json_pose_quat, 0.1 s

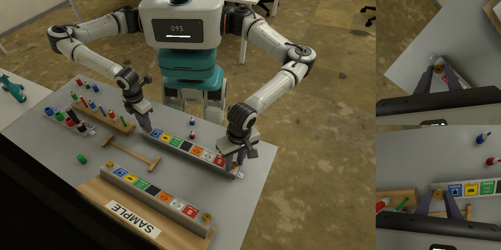R 421 -112 63, 0 0 -100, 53 85 0, 36. L 544 269 63, 1 0 -100, 59 -81 0, 36. Base. Camera 949 248 771, -61 -20 -77, -20 97 -9
{"right": {"position": [0.421, -0.112, 0.063], "rotation": [0.000, 0.275, 0.962, 0.002], "gripper": 0.036}, "left": {"position": [0.544, 0.269, 0.063], "rotation": [0.002, 0.951, 0.309, 0.002], "gripper": 0.036}, "base": [0.000, 0.000, 0.000]}

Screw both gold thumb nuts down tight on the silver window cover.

{"right": {"position": [0.420, -0.112, 0.063], "rotation": [0.003, 0.025, 1.000, 0.004]}, "left": {"position": [0.545, 0.269, 0.063], "rotation": [0.001, 0.845, 0.535, 0.003]}}
